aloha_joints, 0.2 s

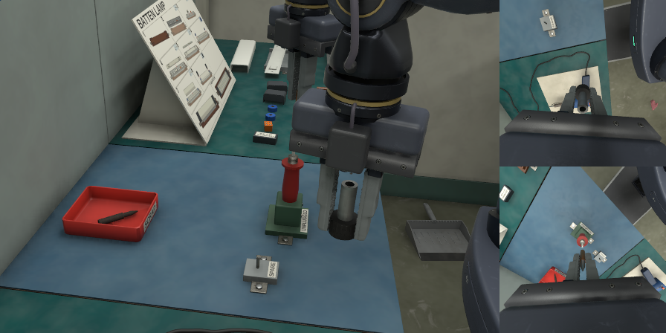R joints -3 18 13 91 -24 78 -24, 448 -194 239, 0 0 -100, -72 69 0, 10. L joints -43 14 -21 103 -14 73 102, 387 125 233, 0 0 -100, -96 27 0, 25. Torso joints 472. Base. Camera 432 561 524, 10 -87 -48, -99 -13 4
[-0.749, 0.244, -0.368, 1.789, -0.249, 1.267, 1.775, 0.23, -0.044, 0.307, 0.233, 1.595, -0.415, 1.362, -0.423, 0.09, 0.472, 0.000, 0.000, 0.000]

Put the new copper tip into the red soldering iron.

[-0.749, 0.243, -0.368, 1.789, -0.249, 1.267, 1.775, 0.00, -0.044, 0.310, 0.232, 1.599, -0.416, 1.355, -0.421, 0.00, 0.472, 0.000, 0.000, 0.000]
